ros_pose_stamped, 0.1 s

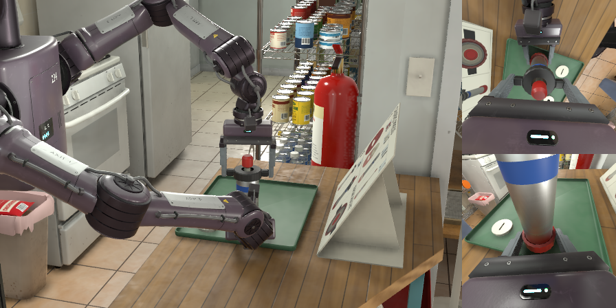R 541 155 25, -11 89 -44, 99 13 0, 67. L 539 164 172, 0 0 -100, -100 -3 0, 99. Base. Camera 627 -1220 729, -9 93 -35, 100 9 0
right_pose: {position: {x: 0.5406, y: 0.1553, z: 0.0252}, orientation: {x: -0.561, y: -0.638, z: -0.348, w: 0.396}}
right_gripper: {position: 0.0667}
left_pose: {position: {x: 0.5394, y: 0.1640, z: 0.1717}, orientation: {x: -0.717, y: 0.697, z: 0.000, w: 0.000}}
left_gripper: {position: 0.0988}
base: {forward: 0.0000, left: 0.0000, turn_left: 0.000}

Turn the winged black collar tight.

right_pose: {position: {x: 0.5404, y: 0.1552, z: 0.0251}, orientation: {x: -0.560, y: -0.638, z: -0.349, w: 0.397}}
right_gripper: {position: 0.0570}
left_pose: {position: {x: 0.5400, y: 0.1636, z: 0.1719}, orientation: {x: -0.542, y: 0.840, z: -0.003, w: 0.003}}
left_gripper: {position: 0.1098}
